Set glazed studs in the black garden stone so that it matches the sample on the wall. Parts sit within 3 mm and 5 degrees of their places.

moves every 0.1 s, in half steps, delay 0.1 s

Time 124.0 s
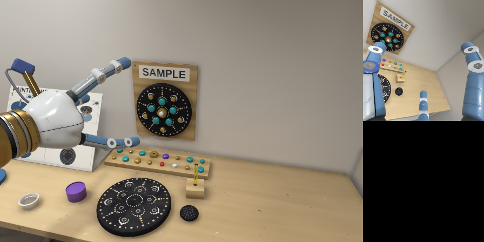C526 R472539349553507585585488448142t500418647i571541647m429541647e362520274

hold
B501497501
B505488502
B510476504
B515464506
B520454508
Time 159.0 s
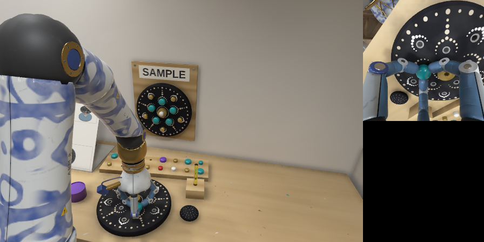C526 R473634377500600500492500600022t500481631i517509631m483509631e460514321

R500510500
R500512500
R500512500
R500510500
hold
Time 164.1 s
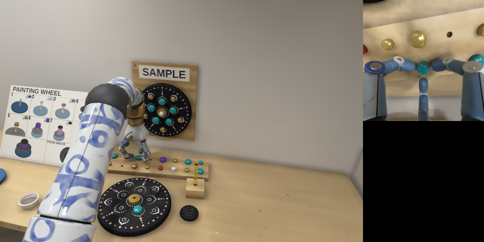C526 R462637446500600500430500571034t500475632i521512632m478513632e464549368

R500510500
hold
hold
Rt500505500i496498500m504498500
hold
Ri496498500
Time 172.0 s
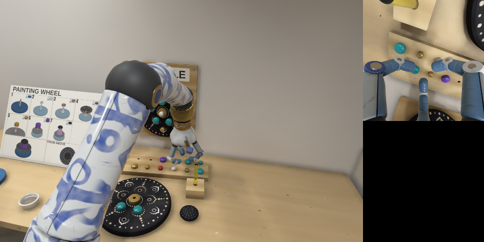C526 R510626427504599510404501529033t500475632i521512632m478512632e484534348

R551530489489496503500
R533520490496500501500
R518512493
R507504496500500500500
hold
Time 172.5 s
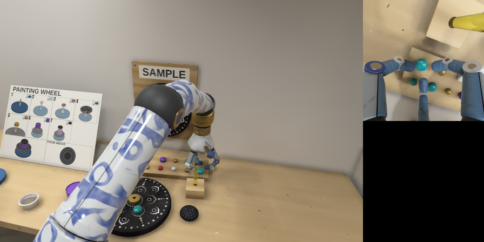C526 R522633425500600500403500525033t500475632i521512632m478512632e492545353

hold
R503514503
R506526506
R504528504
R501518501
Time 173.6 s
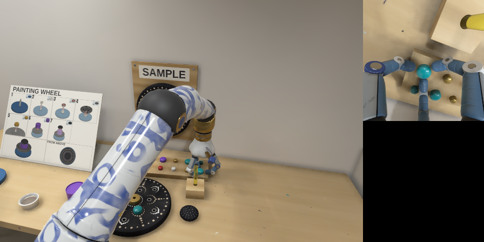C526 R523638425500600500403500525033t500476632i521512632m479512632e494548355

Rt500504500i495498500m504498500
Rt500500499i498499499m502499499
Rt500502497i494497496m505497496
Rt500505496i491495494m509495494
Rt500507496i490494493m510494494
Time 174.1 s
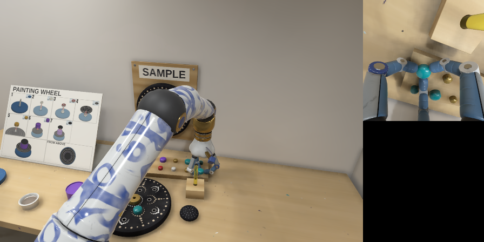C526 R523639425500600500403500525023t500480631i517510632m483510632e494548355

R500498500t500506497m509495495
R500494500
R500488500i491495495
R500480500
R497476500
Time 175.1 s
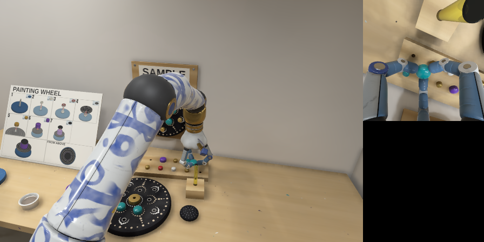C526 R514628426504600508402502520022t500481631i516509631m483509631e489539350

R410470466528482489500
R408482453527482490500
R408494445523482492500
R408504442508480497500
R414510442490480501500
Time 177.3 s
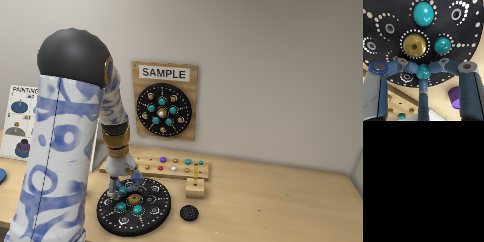C526 R458634394500600500402500481022t500481631i516509631m483509631e466519332

R500512500
R500512500
R501512499
R501510499
hold
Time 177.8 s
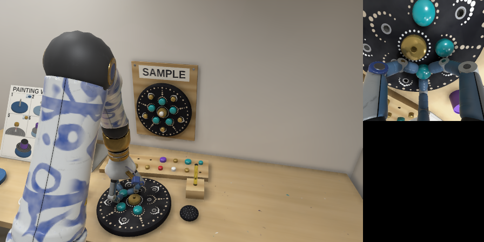C526 R458637394500600500402500481022t500481631i516509631m483509631e467520334

hold
R500500500
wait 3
Rt500504498i492495495m507496496
Rt500502499i497498498m503498498
Rt500499500i500500501m500500501
Rt500499500i501501500m499501500
Rt500498500i502501500m499501500
Rt500498500m498501500
hold
Ri501501500
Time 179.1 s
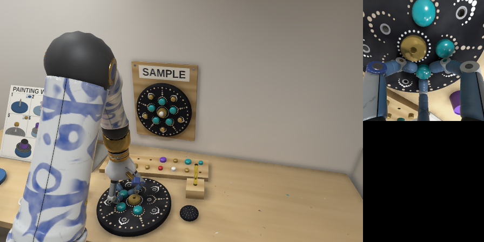C526 R458637394500600500402500481026t500479631i518510631m482510631e467520334

Rt500499500
R500490500m499501500
R501476501t500499500i501501500m498501500
R513468510501504499500t500498500i502501500
R530466524503510500500t500498501i502501501m498501501
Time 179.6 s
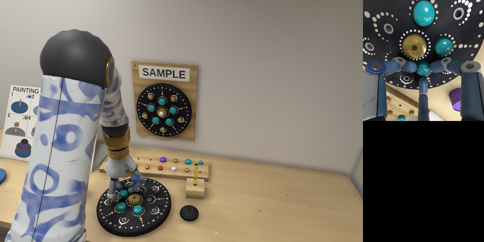C526 R459634394500600500402500482029t500477631i519511631m480511631e466519333

R548468543508518500500i502501501
R563470555516526499500t500499501m499501501
R575478564520530497500
R582486568521532499500i501501500
R585496574518532499500
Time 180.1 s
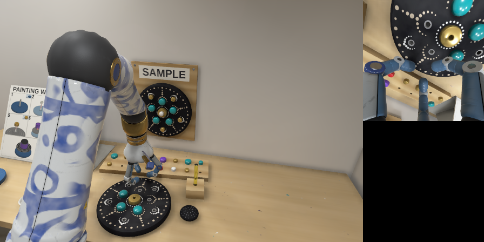C526 R474627407502599511400502502033t500475632i521512632m479512632e469519332

R586502575513534499500
R586508575500534503500
R585512577489534506500
R583518575483532506500
R579522574483532506500
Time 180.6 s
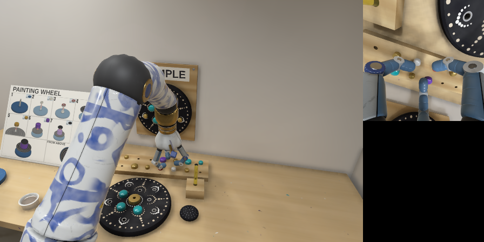C526 R496628426503599510405500531034t500475632i522513632m479512632e478529345

R571522562486526506500
R556520551490518504500
R538514535496510501500
R524510524
R513504510
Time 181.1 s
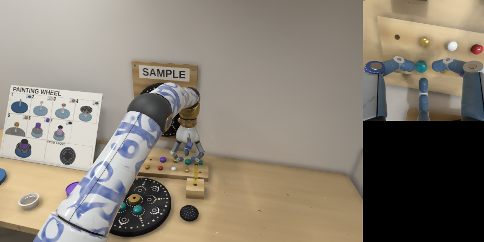C526 R511633439500600500412500547034t500475632i522513632m479512632e486552363

R506502503500500500500
hold
hold
R497512500
R497526500
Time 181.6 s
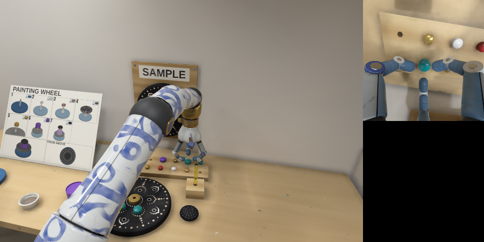C526 R512633440500600500412500548034t500475632i522513632m479512632e487555364

R497528500
R500520500
hold
hold
Rt500503500i498499500m502499500
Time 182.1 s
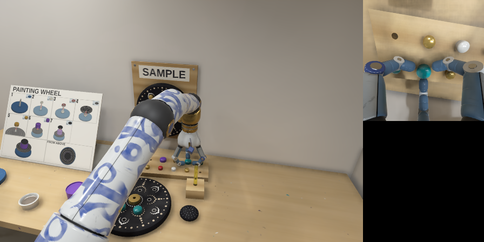C526 R512638440500600500412500548034t500475632i522513632m479512632e487557365

Rt500505500i496498500m504498500
hold
Rt500504500i496498500m504498500
Rt500503500i496498500m503498500
Rt500499499i498499499m501499499
Rt500502497i495497496m505497496
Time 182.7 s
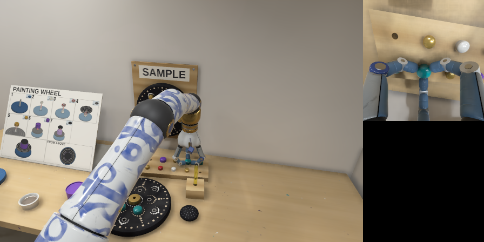C526 R512638440500600500412500548024t500481633i518510633m483510633e487557365

Rt500505496i491495494m509495494
Rt500506496i491495494m510495494
R500496500t500507497i491495495m510495495
R500490500m509495495
R500480500
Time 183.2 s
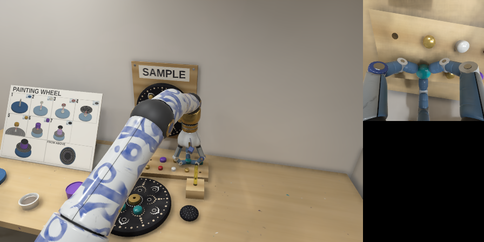C526 R512638440500600500412500548022t500481631i517509631m484509631e487557365

R497474497
R487470487501506499500
R475466474506510497500
R462464459510516496500
R451466448516522496500
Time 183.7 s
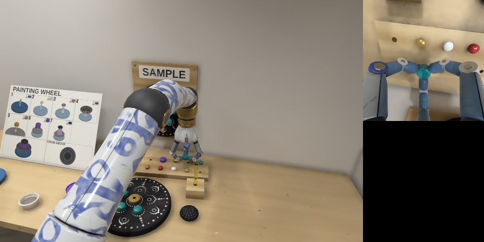C526 R508631437501600503414500552021t500481631i517510631m484509631e485549361

R442474439518526496500
R437480433518528499500
R432490429516528501500
R431498428507528504500
R432506432496528507500
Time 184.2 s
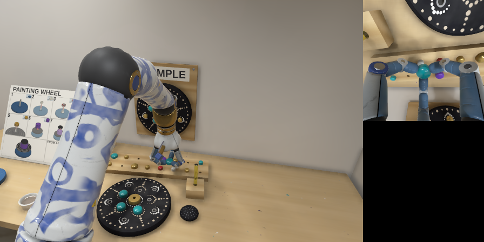C526 R493626421506598518429491570021t500481631i517510631m484509631e474526342

R435510435484528510500
R438516438480526511500
R441520440479524510500
R451522450482520507500
R461522460484514504500
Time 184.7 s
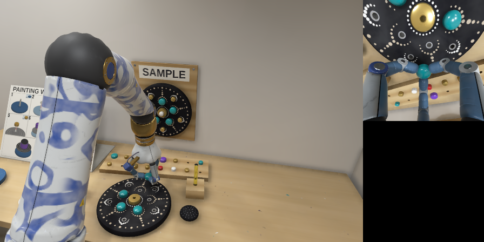C526 R476630404501600505448496586021t500481631i517510631m484509631e466520335

R473518473492508503500
R483512483
R492504491
Ri491494495
hold
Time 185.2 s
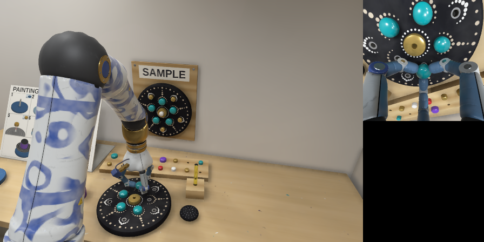C526 R471633399500600500453500588021t500481631i517510631m484509631e464520335

hold
R500502500
R500506500
R500510500
R500512500
R500512500
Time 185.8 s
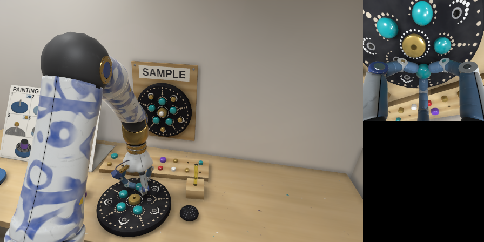C526 R471635399500600500453500588021t500481631i517509632m484509631e464520336

R500510500
R500510500
R500510500
R500508500
hold
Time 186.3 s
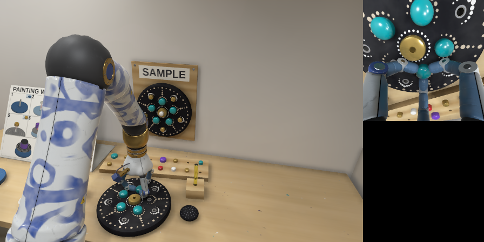C526 R471637399500600500453500588021t500481631i517509631m484509631e465521338

hold
R500500500
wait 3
Rt500504498i495496497m505496497
Rt500501500i499499500m501499500
Rt500499500i501500500m499500500
Rt500498500i501501500m499501500
Rt500498500i502501500m498501500
hold
Rt500498500m499501500
Ri501501500m499501500
R500496500
R500484500i501501500m499501500
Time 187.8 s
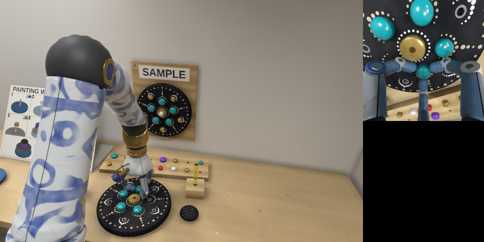C526 R471637399500600500453500588027t500477631i519511631m482510631e465521338

R497472506t500499500i502501500m498502500
R490466518503502500500t500498501i502501501m498502501
R482466538508506500500m498501501
R473468558518508501500
R467474572525510503500
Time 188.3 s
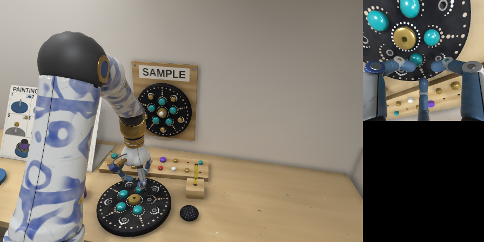C526 R468630405500600504455496589032t500475632i521512632m479512632e463520336

R464482583530510504500
R463490588528512506500
R460498590521512507500
R457506590508512509500
R453512589491510508500
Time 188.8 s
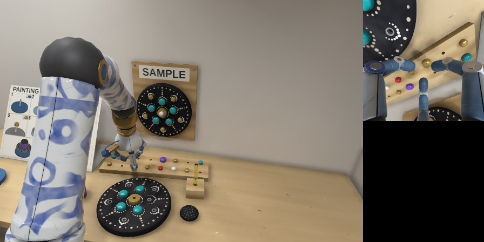C526 R458626427497597525465476591033t500475632i521512632m479512632e461522341

R447516586479510507500
R440520579473510507500
R438522565475510506500
R442520544482508504500
R450516527487504501500
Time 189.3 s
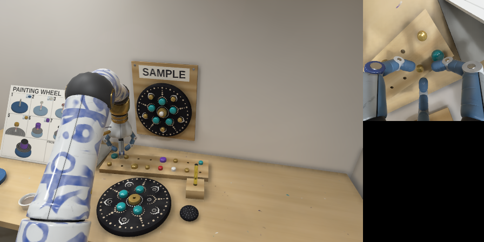C526 R444631446493600505475493596033t500475632i521512632m479512632e456542364

R466510514
R480506506
hold
R497498500
hold
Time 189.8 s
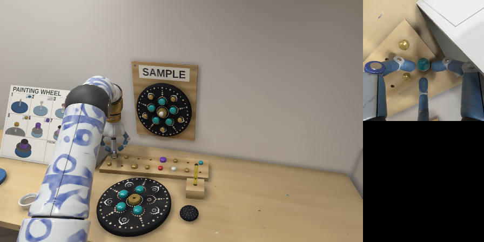C526 R437633449493600502476497597033t500475632i521512632m479512632e452550370

hold
R497514497
R496526496
R497528497
R500520500
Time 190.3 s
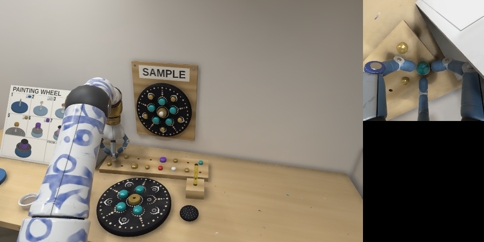C526 R436636448492600502476496597033t500475632i521512632m479512632e452551370

hold
hold
hold
Rt500506500i496498500m504498500
hold
Ri496498500
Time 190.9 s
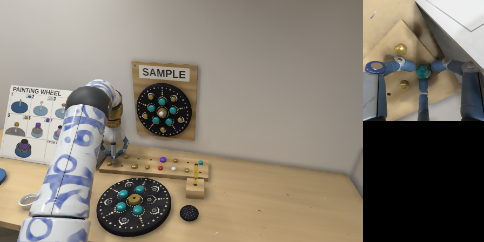C526 R437638449492600502476496597029t500478633i520511633m480511632e452551370

Rt500499500i499500500m501500500
Rt500501498i497498498m503498498
Rt500504497i493496496m507496496
Rt500506496i491495494m509495494
hold
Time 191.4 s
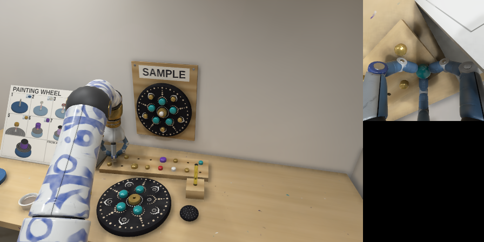C526 R437638449492600502476496597022t500480631i516509632m483510631e452551370

R501498499t500507497i492495495m509495495
R501494499
R500486500m509494495
R500478500
R511474494500496500500i491495495m509494494
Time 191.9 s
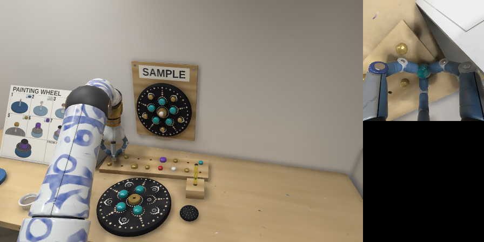C526 R437636448492600502476496597021t500481632i516509631m484510632e452551370

R533476487503490500500
R550478476506482500500t500507496
R558478465510474499500
R560476452514468497500
R560476441516464496500
